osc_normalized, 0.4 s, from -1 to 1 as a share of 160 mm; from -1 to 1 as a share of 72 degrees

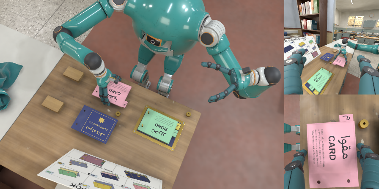R 467 -91 30, -1 32 -95, 100 0 -1, 126, tips 0 -74 146, 12 72 147, -12 72 147. L 393 295 316, 48 -87 -7, -88 -48 1, 126, tips 0 75 145, 12 -74 147, -12 -74 147. Base. Camera 904 202 1127, -40 -13 -91, -40 91 5

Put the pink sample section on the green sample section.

[0.000, 0.007, 0.005, 0.000, 0.000, 0.000, -0.92, 0.000, 0.017, -0.008, 0.000, -0.016, -0.008, 0.000, -0.022, -0.006, 0.000, 0.000, 0.000, 0.000, 0.000, 0.000, -1.00, 0.000, 0.000, 0.000, 0.000, 0.000, 0.000, 0.000, 0.000, 0.000, 0.000, 0.000, 0.000]
